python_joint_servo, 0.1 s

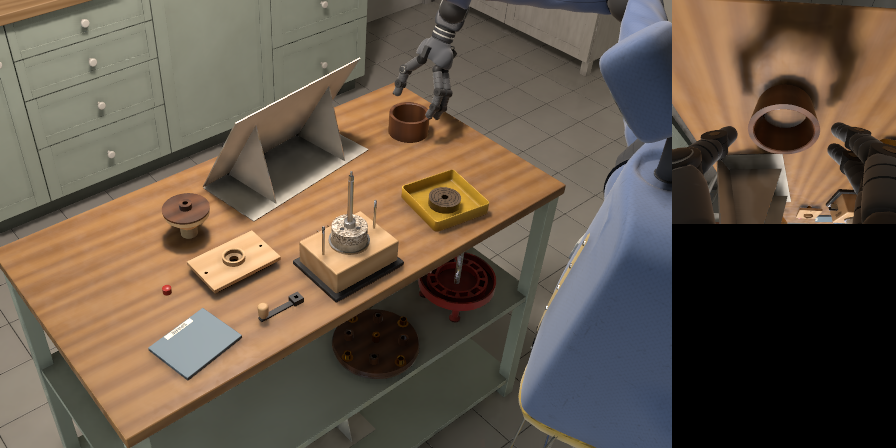R joints 117 72 -127 77 -69 32 -60, 751 -705 943, 16 38 -91, -92 39 0, 122, tips 0 -73 176, 15 72 178, -15 71 179. Torso joints 658. Camera 24 1093 2122, 36 -67 -64, -87 -49 1
arm.servo_j([2.048, 1.252, -2.214, 1.341, -1.201, 0.555, -1.039])
arm.gripper.move(0.122)
arm.move_thumb(0.000, -0.073, 0.176)
arm.move_index(0.015, 0.072, 0.178)
arm.move_middle(-0.015, 0.071, 0.179)
torso.move(0.658)

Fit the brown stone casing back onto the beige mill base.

arm.servo_j([1.967, 1.255, -2.150, 1.350, -1.177, 0.529, -1.025])
arm.move_middle(-0.015, 0.072, 0.178)
torso.move(0.661)
